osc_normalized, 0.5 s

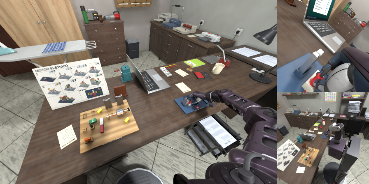R 480 -487 57, 13 16 -98, 90 40 18, 0, tips 14 32 104, 14 51 105, 6 38 52, -9 36 47, -18 35 42. Base. Head -13 46. Camera 125 -19 614, 68 -15 -72, -22 -98 0

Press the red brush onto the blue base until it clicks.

[0.004, -0.001, 0.072, 0.000, 0.000, 0.000, 1.00, 0.000, 0.000, 0.000, 0.000, 0.000, 0.000, 0.000, 0.000, 0.000, 0.000, 0.000, 0.000, 0.000, 0.000, 0.000, 0.000, 0.000, 0.000, 0.000, 0.000]
